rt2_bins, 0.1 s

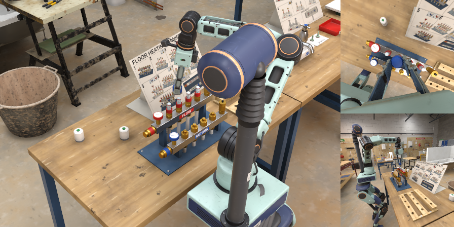R 442 -129 266, 12 8 -99, 62 -78 1, 36. Base. Camera -567 875 1253, 57 -54 -62, -69 -72 0

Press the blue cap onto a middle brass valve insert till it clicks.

0 112 117 124 129 127 132 206 128 128 128
